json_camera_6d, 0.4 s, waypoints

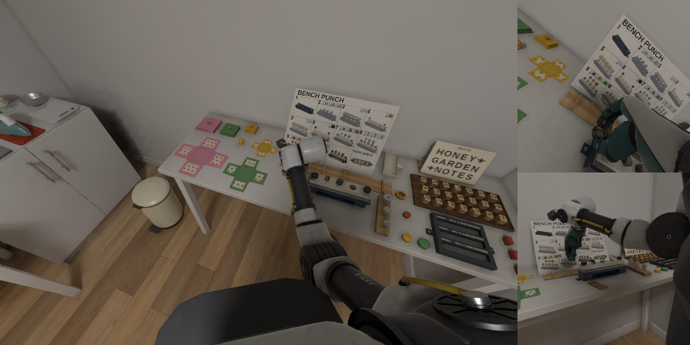R 183 -31 813, 1 61 79, 35 -74 57, 23, tips 15 26 124, 25 64 125, 6 64 125, -10 41 57, -22 41 52. Base. Camera 1517, 0 -64 -77
{"arm": {"position": [0.183, -0.031, 0.813], "rotation": [-0.937, -0.272, 0.221, 0.350, -0.744, 0.569], "gripper": 0.023, "thumb": [0.015, 0.026, 0.124], "index": [0.025, 0.064, 0.125], "middle": [0.006, 0.064, 0.125], "ring": [-0.010, 0.041, 0.057], "little": [-0.022, 0.041, 0.052]}, "base": [0.000, 0.000, 0.000]}

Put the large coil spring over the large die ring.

{"arm": {"position": [0.284, -0.006, 0.776], "rotation": [-0.937, -0.271, 0.222, 0.350, -0.742, 0.572], "gripper": 0.008, "thumb": [0.017, 0.041, 0.120], "index": [0.023, 0.055, 0.123], "middle": [0.005, 0.058, 0.122], "ring": [-0.011, 0.042, 0.056], "little": [-0.021, 0.041, 0.052]}, "base": [0.000, 0.000, 0.000]}
